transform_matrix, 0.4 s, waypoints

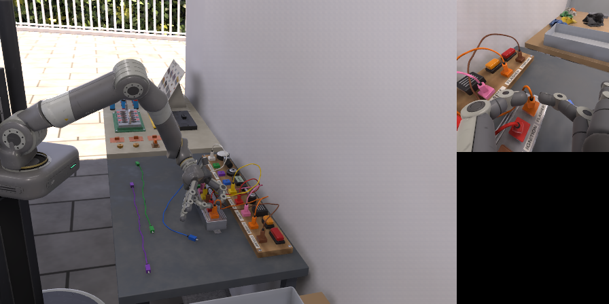R 661 175 91, 68 -53 -50, -61 -79 0, 18, tips 0 -21 158, 30 125 157, 0 20 160, -30 124 157. Base. Camera 910 -1108 863, -15 91 -39, 98 19 6
matrix: 0.396 -0.615 0.682 0.661 -0.307 -0.789 -0.532 0.175 0.865 0.001 -0.501 0.091; gripper: 0.018; thumb: 0.000 -0.021 0.158; index: 0.030 0.125 0.157; middle: 0.000 0.020 0.160; ring: -0.030 0.124 0.157
base: 0.000 0.000 0.000

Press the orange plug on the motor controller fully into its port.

matrix: 0.398 -0.613 0.683 0.663 -0.308 -0.790 -0.530 0.174 0.864 0.001 -0.503 0.085; gripper: 0.017; middle: 0.000 0.019 0.160
